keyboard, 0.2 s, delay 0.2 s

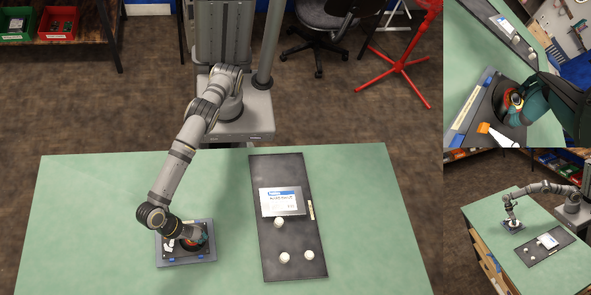R -52 1152 331, 0 100 -1, 98 0 -19, 18, tips 13 17 90, 14 58 91, 5 37 60. Base. Camera 1190, 3 87 50, 100 -3 0

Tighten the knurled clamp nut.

> e8 x15 middle 0 0 -1
